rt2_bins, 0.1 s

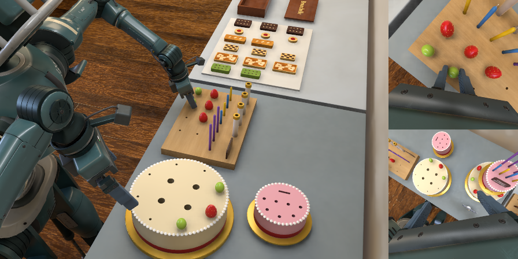R 327 -236 1250, 36 21 -91, 51 -86 0, 110. L 395 464 893, 33 10 -94, 29 -96 0, 27. Base. Camera 504 -745 1822, -6 75 -66, 100 9 0

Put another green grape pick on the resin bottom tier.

0 128 128 128 128 128 128 0 128 128 128 128 128 128 209 128 128 128
